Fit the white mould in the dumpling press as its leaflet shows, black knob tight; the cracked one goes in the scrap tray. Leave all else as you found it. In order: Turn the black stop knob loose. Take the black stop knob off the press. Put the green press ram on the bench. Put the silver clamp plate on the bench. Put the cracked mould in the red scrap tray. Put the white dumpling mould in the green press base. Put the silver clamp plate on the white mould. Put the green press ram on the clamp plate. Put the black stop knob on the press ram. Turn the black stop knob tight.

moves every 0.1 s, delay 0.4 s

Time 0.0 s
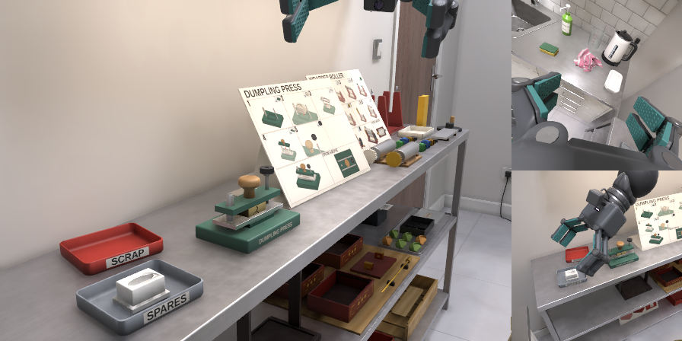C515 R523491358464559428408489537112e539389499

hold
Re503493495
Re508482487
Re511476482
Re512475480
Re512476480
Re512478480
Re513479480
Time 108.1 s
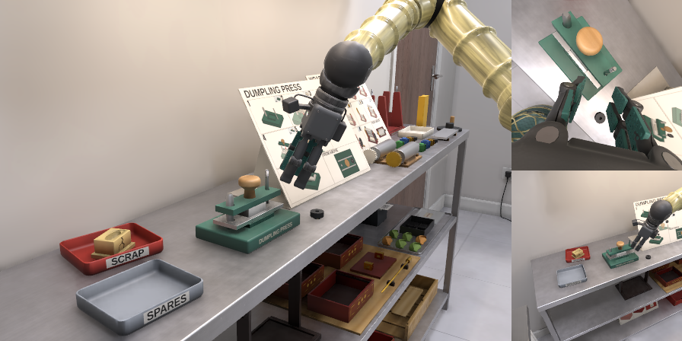C515 R520557484462592511499487599048e610473570

R516516514499485485500e499519510
R511513510500489489500
R506509506500493493500
R503503502
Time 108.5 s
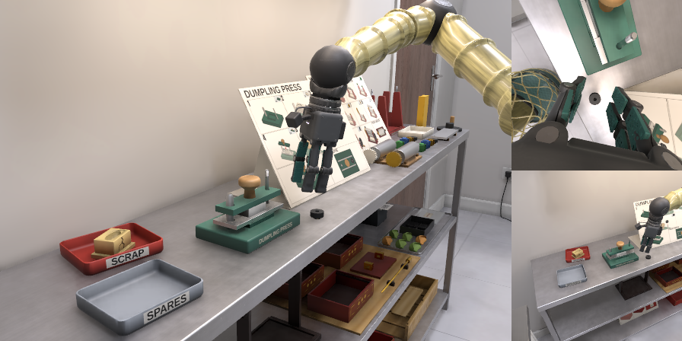C515 R528564492486599502467494594048e615483579

hold
hold
hold
R499508499500500499494
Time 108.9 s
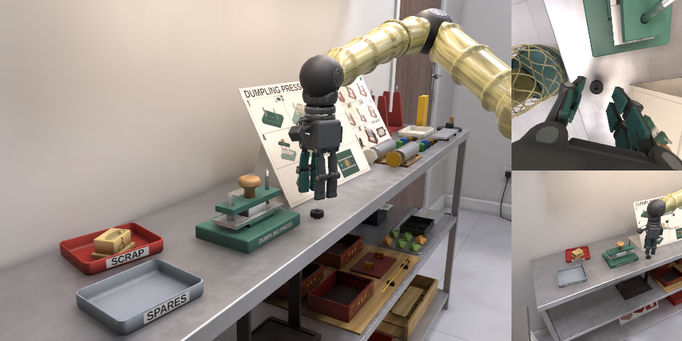C515 R532569496500600500453500588048e614489582

R500515499
R500520500
R500521500
R500518499
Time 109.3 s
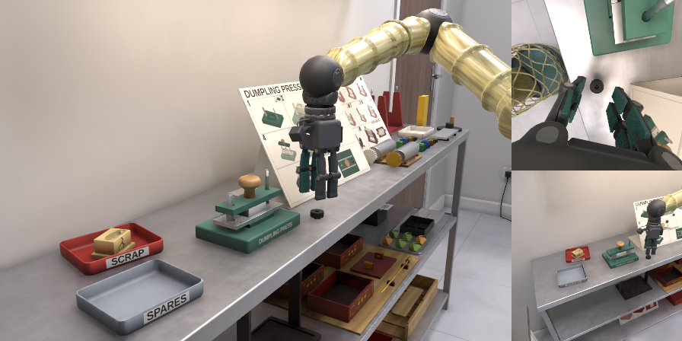C515 R532569496500600500453500588048e614489582

R500512499
R501506500
hold
hold
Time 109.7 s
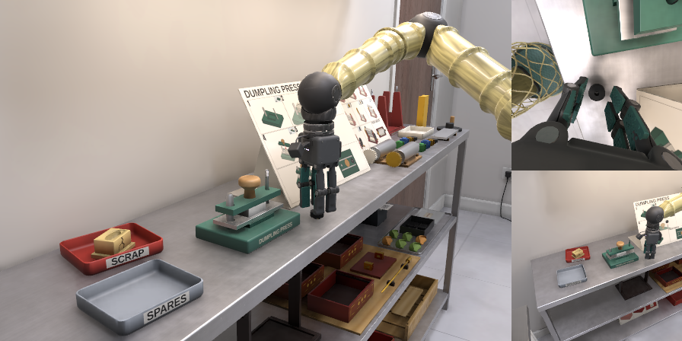C515 R532578496501600500453501588042e612491582

R499499499500500501460
R499499499500500501460
R500500500500500500460
R500500500500500500470
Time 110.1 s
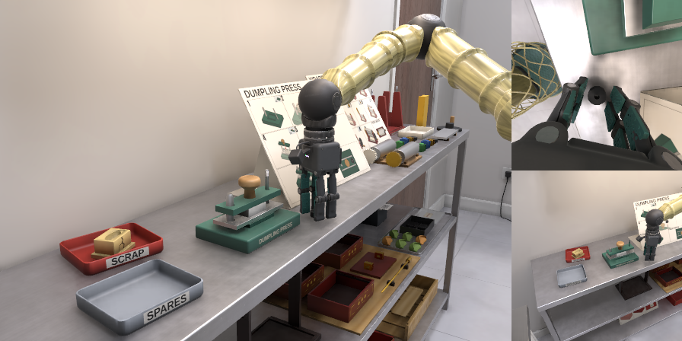C515 R533581496501600500453501588042e611492582

hold
hold
hold
hold
